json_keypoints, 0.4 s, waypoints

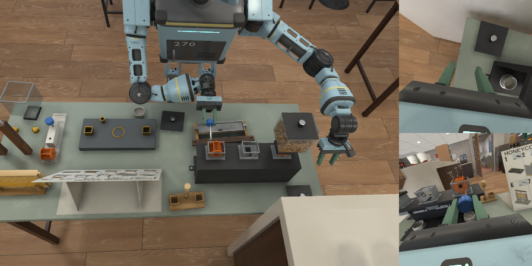R 448 53 187, 100 -1 -3, -1 -100 0, 32. L 615 547 136, 33 1 -95, 0 -100 -1, 47. Base. Camera 1098 -108 1210, -50 10 -86, 5 100 8
{"right": {"points": [328.2, 54.7, 190.7, 448.5, 79.5, 187.4, 447.9, 27.1, 187.5]}, "left": {"points": [575.7, 545.9, 249.2, 614.8, 513.9, 135.4, 614.6, 580.6, 136.1]}, "base": [0.0, 0.0, 0.000]}

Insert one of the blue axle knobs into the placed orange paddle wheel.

{"right": {"points": [331.9, 64.7, 186.9, 451.9, 74.3, 185.4, 451.9, 54.3, 185.6]}, "left": {"points": [575.6, 545.4, 249.2, 614.7, 513.5, 135.3, 614.5, 580.2, 136.1]}, "base": [0.0, 0.1, 0.000]}
